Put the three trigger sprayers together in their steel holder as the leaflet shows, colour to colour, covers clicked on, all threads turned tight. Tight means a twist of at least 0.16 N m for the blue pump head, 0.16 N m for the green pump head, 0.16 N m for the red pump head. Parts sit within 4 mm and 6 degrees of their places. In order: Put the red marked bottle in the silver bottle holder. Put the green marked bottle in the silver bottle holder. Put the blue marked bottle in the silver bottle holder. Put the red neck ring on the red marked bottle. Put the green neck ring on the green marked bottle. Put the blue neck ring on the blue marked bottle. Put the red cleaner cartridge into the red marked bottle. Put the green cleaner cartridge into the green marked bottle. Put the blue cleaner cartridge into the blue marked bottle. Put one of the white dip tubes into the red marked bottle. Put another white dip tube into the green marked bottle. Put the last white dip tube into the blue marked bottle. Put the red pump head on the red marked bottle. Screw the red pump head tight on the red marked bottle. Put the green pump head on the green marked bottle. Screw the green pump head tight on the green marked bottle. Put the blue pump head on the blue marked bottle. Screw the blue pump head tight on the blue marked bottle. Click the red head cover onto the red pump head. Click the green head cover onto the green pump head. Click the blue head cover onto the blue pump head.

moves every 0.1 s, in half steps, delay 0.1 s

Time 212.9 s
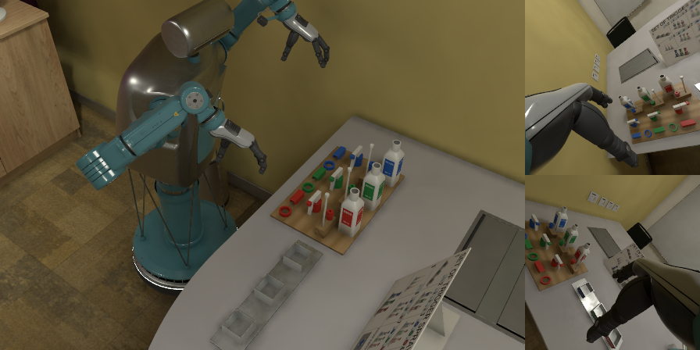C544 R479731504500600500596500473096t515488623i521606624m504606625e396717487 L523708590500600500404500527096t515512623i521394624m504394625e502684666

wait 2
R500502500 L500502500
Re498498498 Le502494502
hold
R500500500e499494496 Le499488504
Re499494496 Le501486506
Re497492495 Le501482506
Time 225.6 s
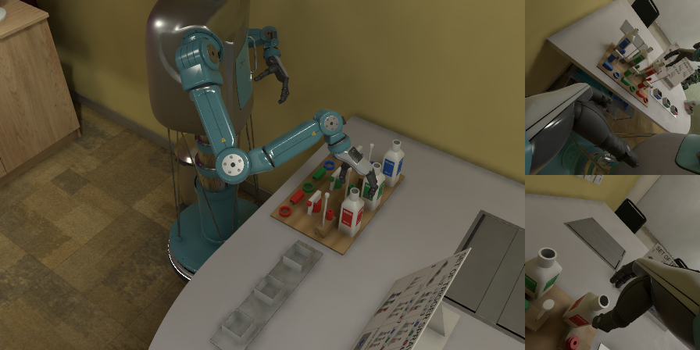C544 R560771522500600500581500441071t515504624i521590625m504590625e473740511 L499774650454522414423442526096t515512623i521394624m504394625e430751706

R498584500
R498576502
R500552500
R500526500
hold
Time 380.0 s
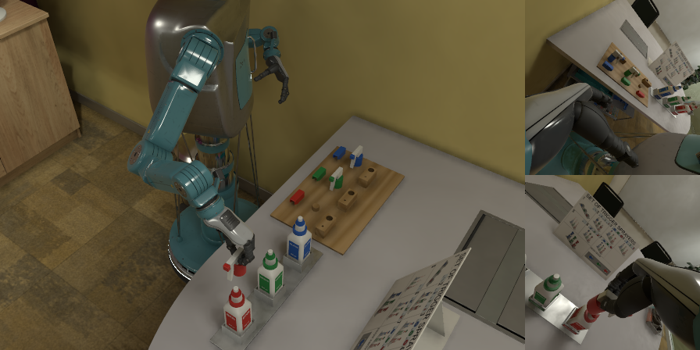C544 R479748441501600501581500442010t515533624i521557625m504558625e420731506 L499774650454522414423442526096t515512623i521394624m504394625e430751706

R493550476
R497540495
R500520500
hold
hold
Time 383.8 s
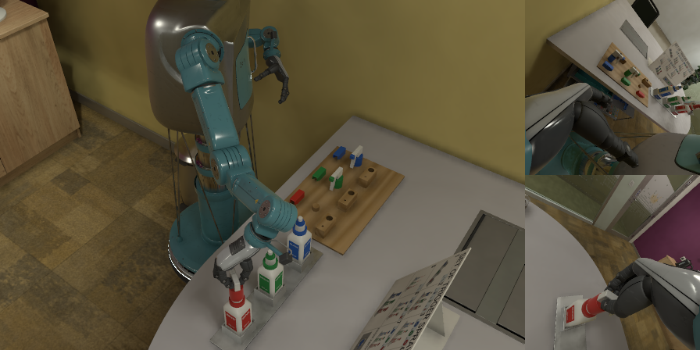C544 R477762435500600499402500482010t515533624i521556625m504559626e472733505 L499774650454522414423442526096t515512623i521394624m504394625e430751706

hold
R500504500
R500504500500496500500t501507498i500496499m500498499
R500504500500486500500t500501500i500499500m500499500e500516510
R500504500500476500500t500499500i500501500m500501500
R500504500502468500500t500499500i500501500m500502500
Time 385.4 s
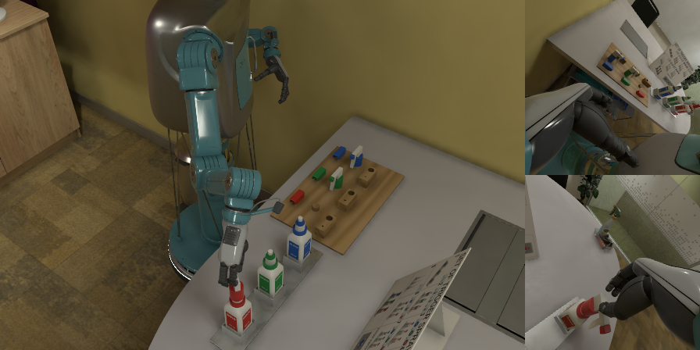C544 R477755435500600500476500403024t515527625i521566626m504566626e455747513 L499774650454522414423442526096t515512623i521394624m504394625e430751706

R500500500500398500500
R500500500502398500500
R500500502502398498500
R498500502502398498500
R498502502500398498500
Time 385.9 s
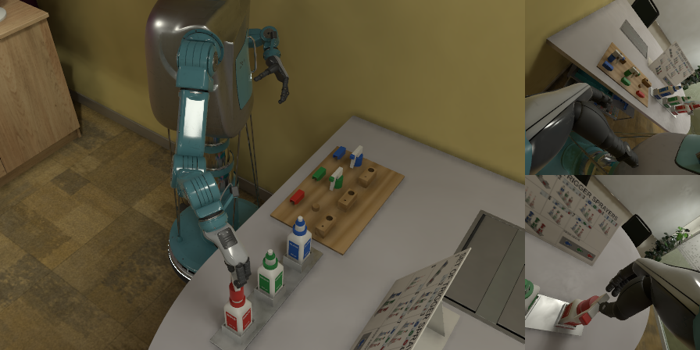C544 R478755436499600500564500424024t515527625i521565626m504566626e442744510 L499774650454522414423442526096t515512623i521394624m504394625e430751706

R500500500500398498500
R500500500500398500500
R500500502500398500500
R498510502500414500500t500505500i500494500m500495500
R498532500500452500500t500506500m500494500
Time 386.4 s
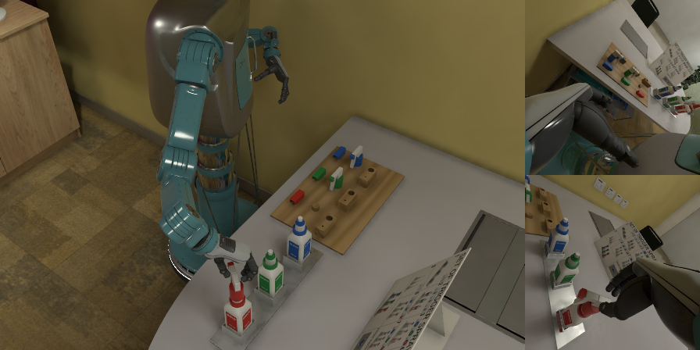C544 R477755436500600500600500507024t515527625i521565626m504566626e439725497 L499774650454522414423442526096t515512623i521394624m504394625e430751706

R498544500500488500500i500493500m500494500
R500530500500508500500t500505500i500493500m500494500
R500510500500520500500t500505500i500493500m500494500
R500502500500534500500t500503499i500497499m500498499
R500504500500552500500t501510497i500494497m500498498
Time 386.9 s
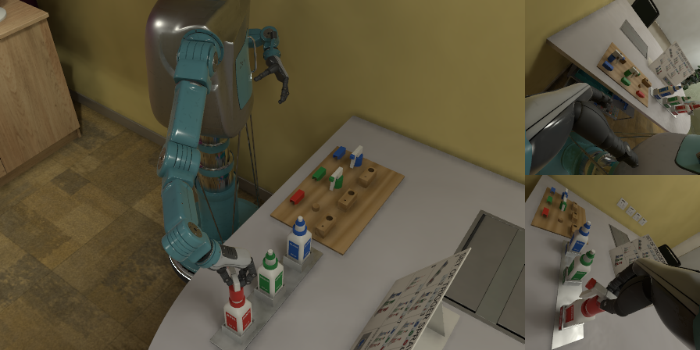C544 R477761436500600500598500522011t515532625i521557627m504559627e441722495 L499774650454522414423442526096t515512623i521394624m504394625e430751706

R500504498500576502500t502517494i500492496m500496497
R500504500500594500500t503518494i499491496m500494497
R500502500500602500500e502576560
R498502498500602500500i499490496
R500502498500602498500
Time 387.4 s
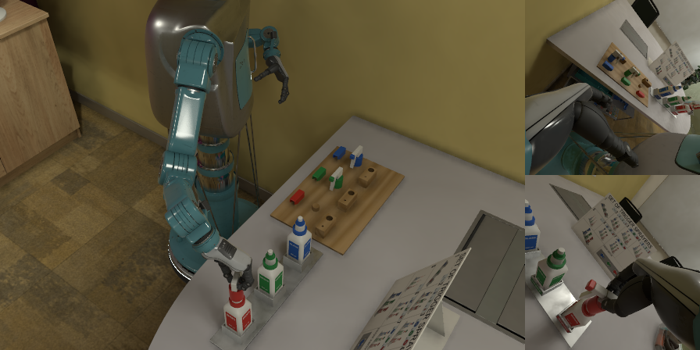C544 R477762436499600500589501454010t514534624i521557626m504560626e438740507 L499774650454522414423442526096t515512623i521394624m504394625e430751706

R500502498500602498500
R500502498500602500500
R500502498500602502500
R500504498500600502500
R498504498500600500500t504516494
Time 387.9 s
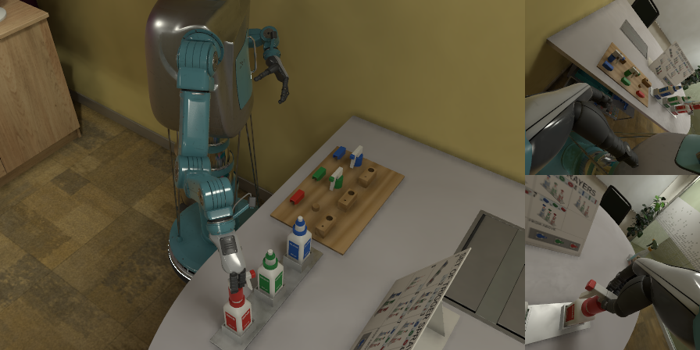C544 R477762435500600501517501401010t514534624i521557625m504560626e446749515 L499774650454522414423442526096t515512623i521394624m504394625e430751706

R498502500500602500500
R498502500500602502500
R498502500500600502500
R498502500500600502500e584452478
R496502499500602502500e604434480
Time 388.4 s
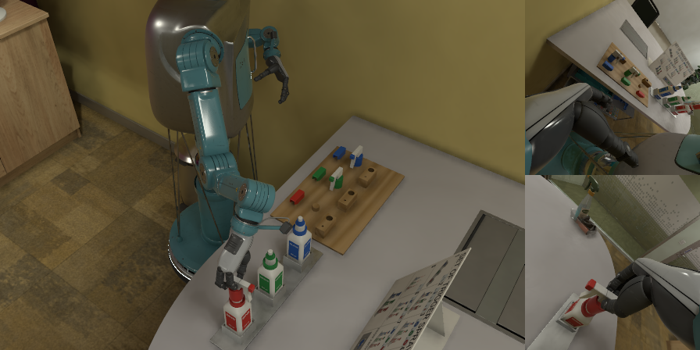C544 R477762435501600500432500427010t515534624i521556625m504559625e465745513 L499774650454522414423442526096t515512623i521394624m504394625e430751706

R500502500500586502500e593430482
R504502503500546500500
R500502500500514500500
R498502500
hold
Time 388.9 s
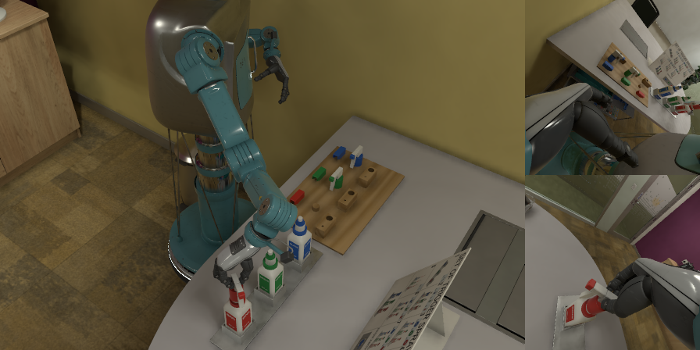C544 R477762435500600500403500477010t515533624i521556625m504559625e481733509 L499774650454522414423442526096t515512623i521394624m504394625e430751706

hold
hold
R500502500500488500500t502510497i499494498m500496499e510506512
R500502500500476500500t500502500i500499500m500499500
R500502500500468500500t500499500i500501500m500501500e504524521
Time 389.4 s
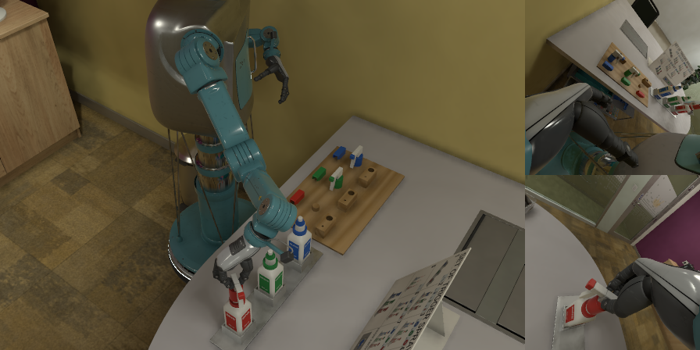C544 R477762435500600500404500473010t515533624i521557625m504559625e482733510 L499774650454522414423442526096t515512623i521394624m504394625e430751706

R500498500500468500500t499499500i500501500m500502500
R500476500500478500500t499498500i500502500m500503500
R500454500500484500500t499498500i500502500m500504500e489498492
R502462500500458500500t500495499i500507499m500505500
R502486500500422500500t500497500
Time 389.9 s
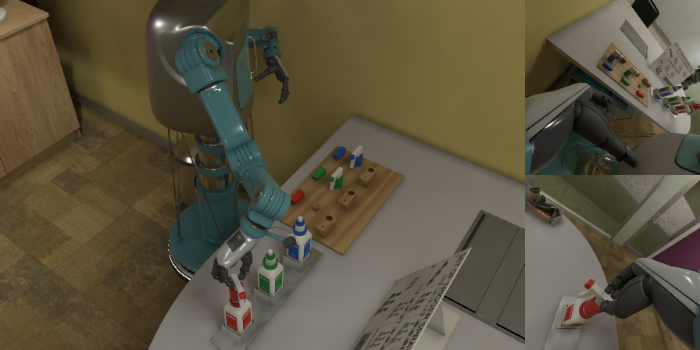C544 R477757435501600500412500452016t515530625i521560626m504562625e481737513 L499774650454522414423442526096t515512623i521394624m504394625e430751706

R502500500500402500500t500499500
R500500502500398502500i500501500
R500500502500398502500
R500500500500398500500e440518496
R500500500500398498500
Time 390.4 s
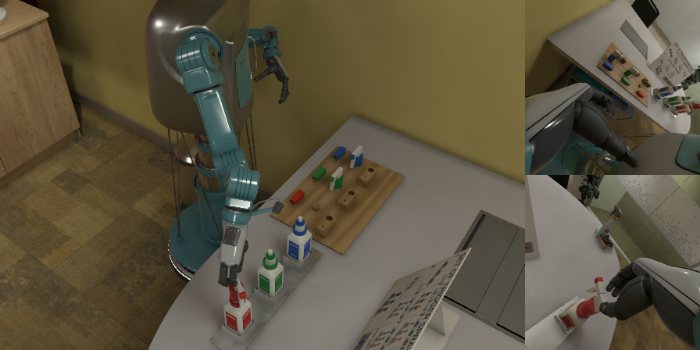C544 R477756435500600500477500403023t515528624i521566625m504566625e470748518 L499774650454522414423442526096t515512623i521394624m504394625e430751706

R500500502500398498500
R500500502502398500500
R500500502502398500500
R500500502502396498500
R498500502502396498500
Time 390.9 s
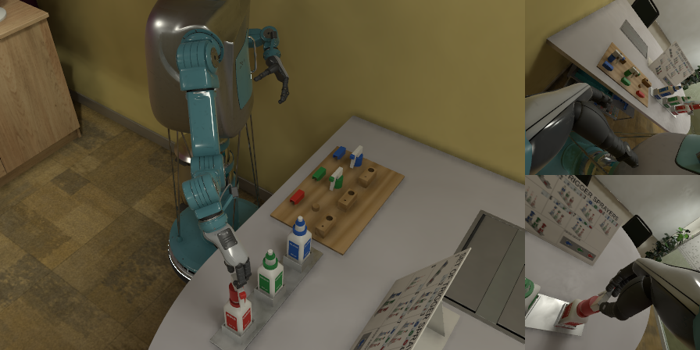C544 R477756436499600500565500424023t515528624i521566625m504566625e455745511 L499774650454522414423442526096t515512623i521394624m504394625e430751706

R498500500500398498500
R498500500500400498500
R500500502500404500500
R500500502500408500500t500501500m500498500
R498518500500436500500t500505500i500496500m500495500
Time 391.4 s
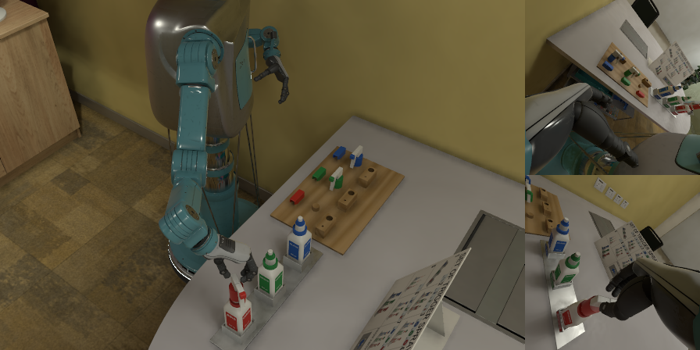C544 R477756436500600500600500507023t515528624i521565625m504566625e446728497 L499774650454522414423442526096t515512623i521394624m504394625e430751706

R496542499m500495500
R500542500500500500500t500505500i500496500m500494500
R500520500500512500500t500504500i500496500m500494500
R500504500500526500500t500504500i500496500m500494500
R500502500500540500500t500499500i500496500m501500499
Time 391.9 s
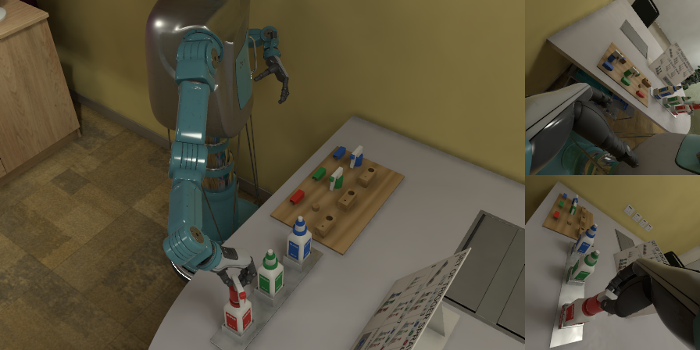C544 R477762436500600500595500531012t515533625i521561625m504559626e447720493 L499774650454522414423442526096t515512623i521394624m504394625e430751706

R500504500500562500500i500496500e504574542
R502504500502586500500i500495500
R502502500502600500500i500495500
R500502498500604500500t501504499i500497500
R500502498500604500500t502511497i500497498m500497499
